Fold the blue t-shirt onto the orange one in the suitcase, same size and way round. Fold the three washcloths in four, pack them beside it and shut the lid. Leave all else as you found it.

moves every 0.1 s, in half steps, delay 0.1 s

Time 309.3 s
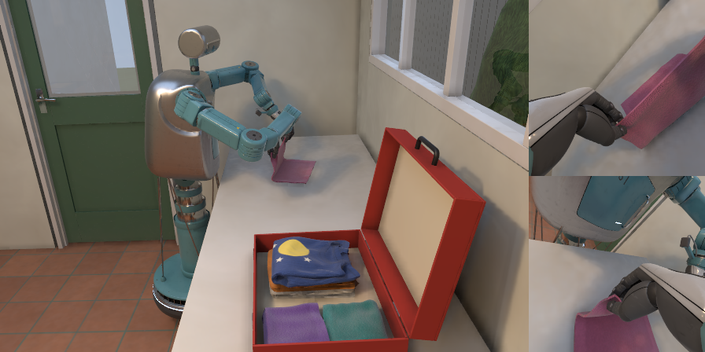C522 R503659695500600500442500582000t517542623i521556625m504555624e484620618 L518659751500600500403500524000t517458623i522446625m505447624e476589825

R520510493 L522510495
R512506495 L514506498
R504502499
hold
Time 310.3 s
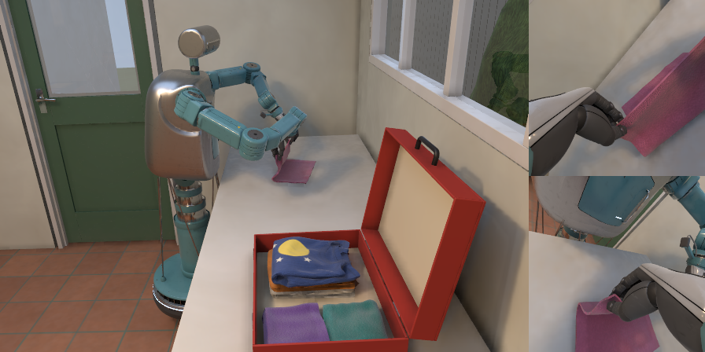C522 R508661694500600500442500582000t517542623i521556625m504555624e484620619 L522661750500600500403500524000t517458623i522446625m505447624e478591823

R517500489 L519500492
R522502486500502500500 L525500489
R524502488500504500500 L526500491
R524502488500504500500 L528500489500502500500e513494481
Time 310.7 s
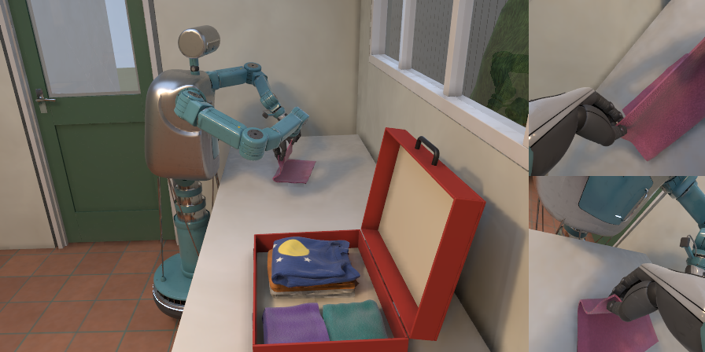C522 R511661692500600500443500582000t517542623i521556625m504555624e484620619 L526661748500600500403500524000t517458623i522446625m505447624e480591820

R526504488500504500500 L529502488
R529506488 L532502488500502500500
R531508490 L533504490
R531514490 L535508491501500502500
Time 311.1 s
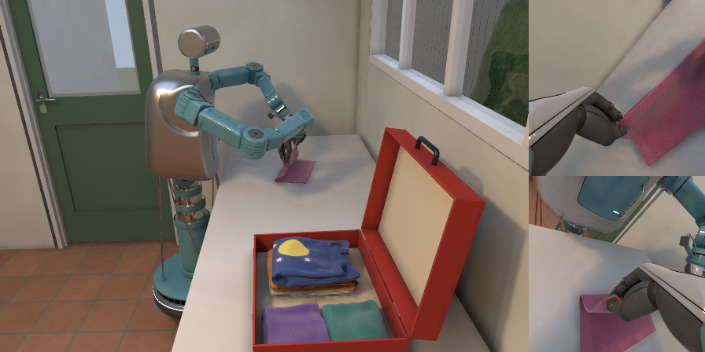C522 R516662689500600500445500584000t517542623i521556625m504555624e485620620 L531662746500600500403499526000t517458623i522446625m505447624e482590817

R532518491 L535514491500500503500
R532520491 L535520491500500503500
R528522492 L535524494501500504500
R526526494 L530526492
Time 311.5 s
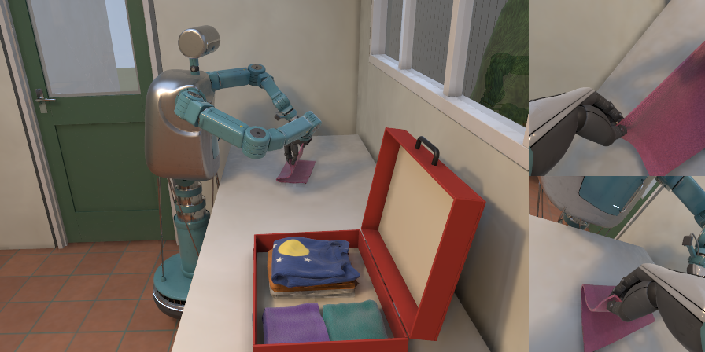C522 R523665688500600500445500584000t517542623i521556625m504555624e487620623 L538665744498600500403498526000t517458623i522446625m505447624e485592813

R523528493 L528528492501500502500e512510474
R519530494 L525530495500500503500
R516530494 L520532496501500504500
R515532495 L516534497
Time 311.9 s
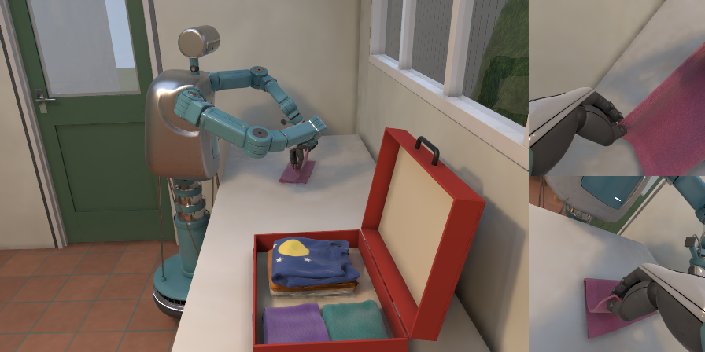C522 R528672686500600500445499584000t517542623i521556625m504555624e488622627 L545671742495600501403495525000t517458623i522446625m505447624e488595806

R510530497 L513532497501500502500
R506528498 L510528499501500504500
R504524499 L506528500
R504524499 L503526500501500504500
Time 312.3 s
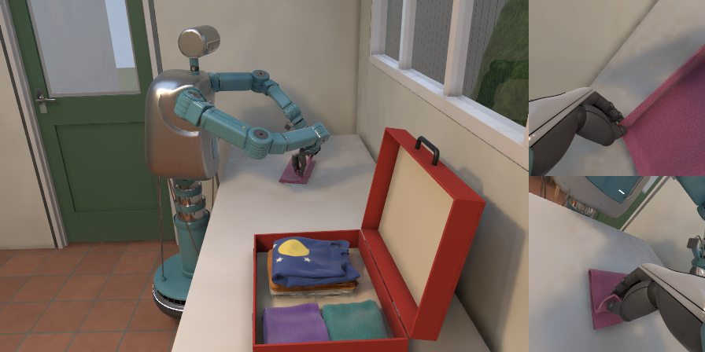C522 R530677686500600500445500584000t517542623i521556625m504555624e488623629 L547677742492600502404492526000t516458623i522446625m505447624e489599803

R502522499 L503524500
Lm500505498
L501506502
hold
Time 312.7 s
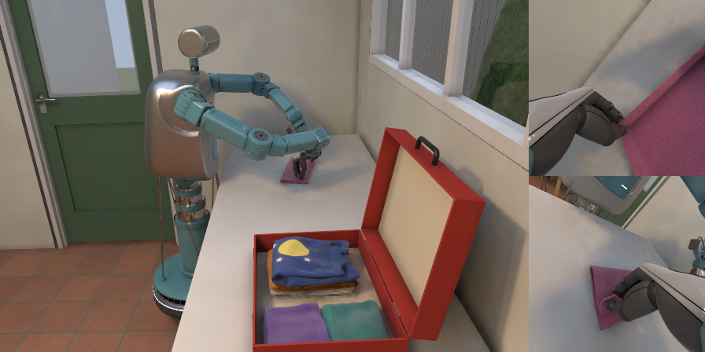C522 R531681686500600500445500584000t517542623i521556625m504555624e488625631 L547681742490599502404490525000t516458623i522446625m504447624e489601801

R500502497
L500500500
R499500498
R494496500 L498498501
R490494501
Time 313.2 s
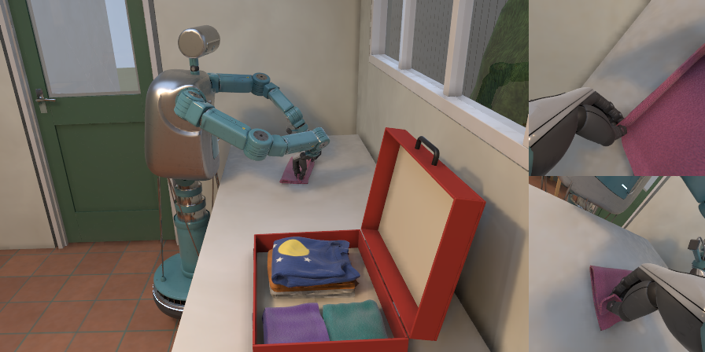C522 R530681686500600500445500584000t517542623i521556625m504555624e488625630 L547681742490599502404490525000t516458623i522446625m504447624e489601801

R488494502 L498498501
R488496502 L498498501
R488500502 L497500503
R488504502
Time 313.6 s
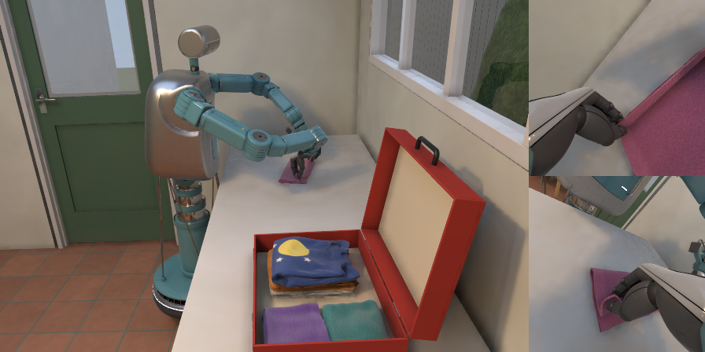C522 R528680686500600500445500584000t517542623i521556625m504555624e487625629 L547681742490599502404490525000t516458623i522446625m504447624e489601802

R490508503 L498504501
R493508501
hold
R499502498
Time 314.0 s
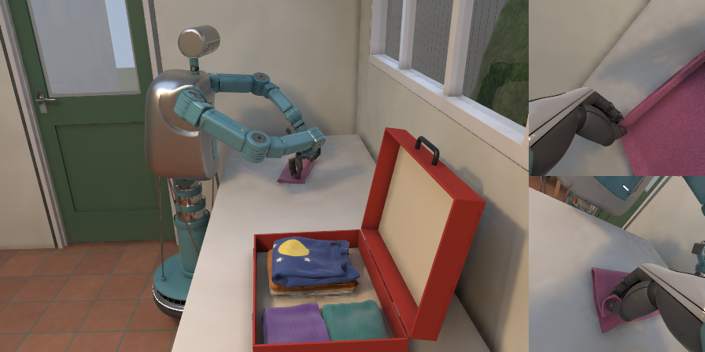C522 R526681687500600500445500584000t517542623i521556625m504555624e486626628 L547681742490599502404490525000t516458623i522446625m504447624e489601802

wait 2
R500502497t501516493i499487495m500496498 Lt501484493i498513494m500504498
R502502496t500507498i499494498m500499500 L503500500t500493498i498506497m500500499
R502502493t499494501i500503500m500505501 L504500499500500497500t499506501i499495500m500493501
R503502492t499492501i500503500 L506500498499500496500t499507502m500494502
R505502493t499486502i500508500m500509501e503492495 L506500498499500496500t499514502i499490500m500489502
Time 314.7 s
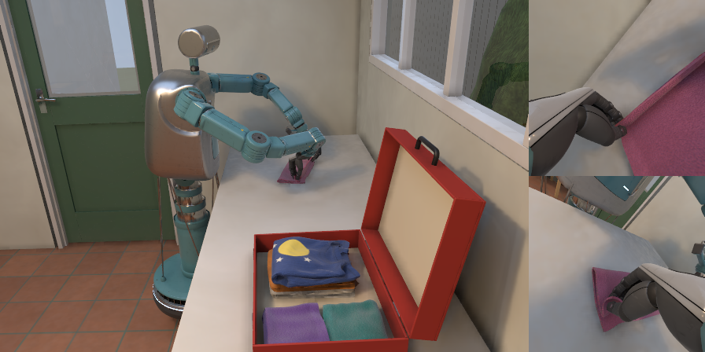C522 R527682686500600500445500584005t516539623i521558625m504559625e486626628 L547681742492600502404491525005t515462623i521443625m504442625e489602802

R505500496t499490502i500504501m500503501e505492496 L506500498t499507501i500495500m500496501
R503500495t499486501i500507500m500506500e502496499 L504500499500500497500t500508500i500493500m500493500
R503500495t500490500i500502500m500502500 L506498498499500496500t500501500i500499500m500499500
R503500495t500486500i500506500m500506500 Lt500506500i500494500m500494500
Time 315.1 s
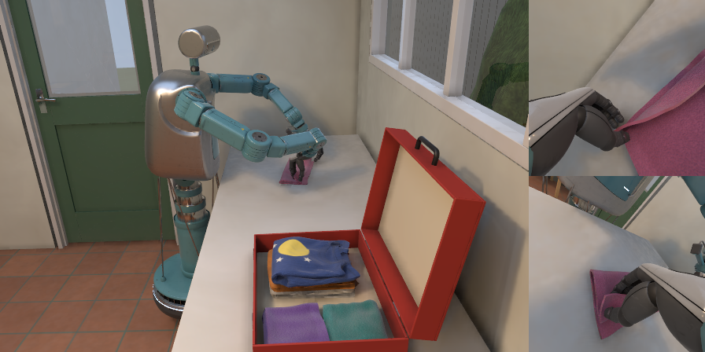C522 R528681685500600500445500584024t515526624i521565625m504565625e487625627 L549681741494600502403494525021t515471624i521435625m504435625e489602802

Rt500492500i500502500m500503500 L504500499499500498500t500502500i500498500m500498500
R505500496t500489500i500506500m500506500 L506500498497500497500t500507500i500493500m500493500
R503498495t500493500 L506496498t500502500i500498500m500498500
R503476495t501491499i500507500m500507500 L506476500500500497500t500507500i500494500m500494500e501480502
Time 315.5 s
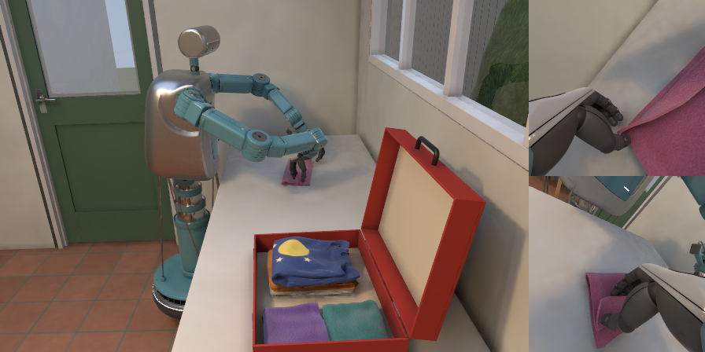C522 R528681684500600500445500584037t515518624i521569625m504570625e487625627 L550681741496600501403496525030t515476624i521430625m504430625e489602802

R503454495500502500500m500504500 L506452500502502499500t500502500i500499500m500498500e502464506
R502446496500508500500t501499500i500504500m500504500 L503444500500510500500t500506500i500495500m500494500e499462511
R499452498500516500500t500504501 L500450500499520498500m500496500
R495452504500524500500t500506501 L497452500499528498500
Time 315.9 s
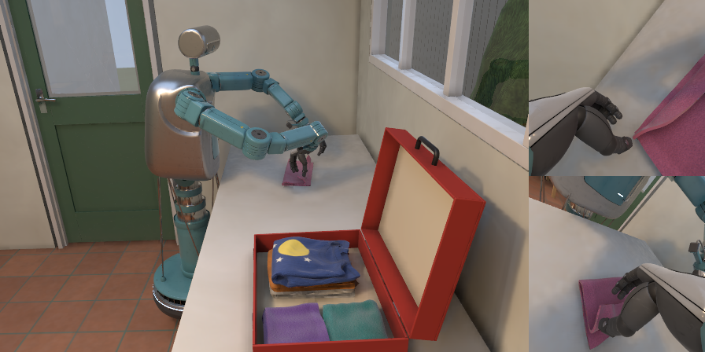C522 R529673683500600500449500586048t515512624i521575625m504575625e487622625 L551672741497600501405497530040t515480624i521426625m504426626e489597803

R490454506500530500500 L493456501499530498500
R485458510500530500500 L490460501499532498500
R480464514500530500500 L484466500499532498500
R477472517501530502500 L483472501499530498500
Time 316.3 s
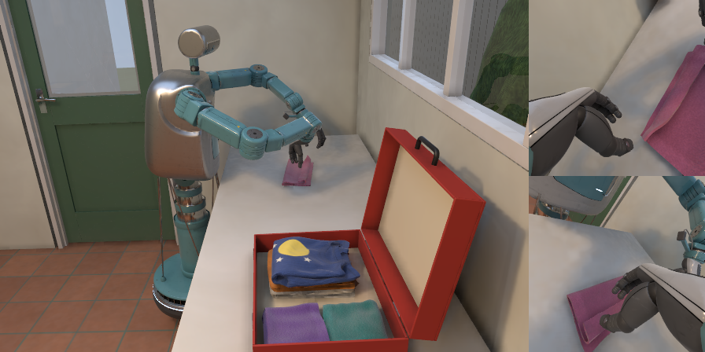C522 R526662685500600499470501595044t516517624i521576625m504576625e483619617 L548662741499600501415499553044t515483624i521424625m504424626e487591809

R474480519501528502500 L480480501499528498500
R474488519500524500500 L480488501499526498500
R474494519500518500500 L482494500500522500500e493492511
R483498511501510502500 L487500500500512500500
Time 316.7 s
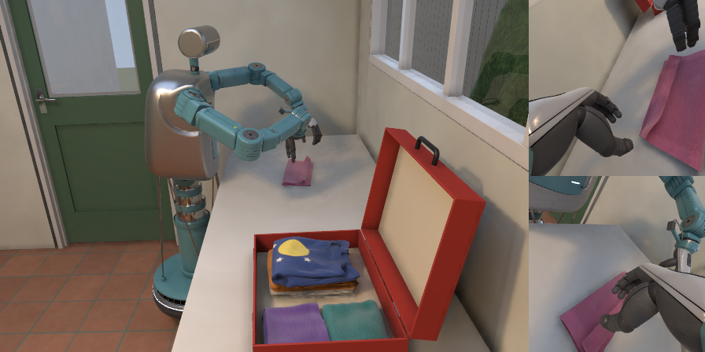C522 R520659689500600500488500599044t516517624i521576625m504576625e480619613 L544659741500600500427500568044t515483624i521424625m504424626e485589813

L494500500500504500500
hold
R500500500500500500500
R500500500
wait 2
R502500499500508500500 L500500500500498500500
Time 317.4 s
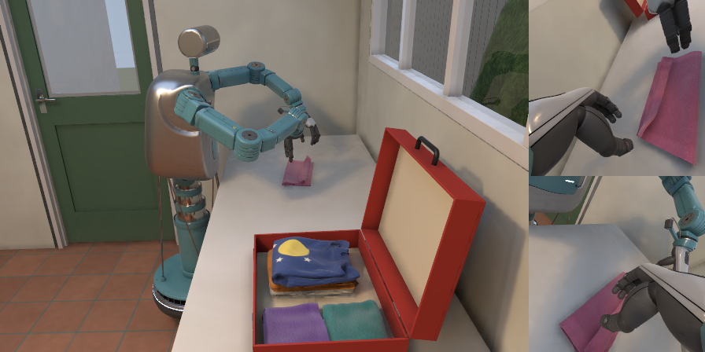C522 R519659690500600500489500599044t516517624i521576625m504576625e480619612 L544659741500600500428500569044t515483624i521424625m504424626e485589813

R502500499500518500500 L499500498500494500500m500501500
R502500496500522500500 L500500497500492500500
R502500496500524500500t500501500 L500502497500492500500
R503502497500526500500 L499502498500492500500
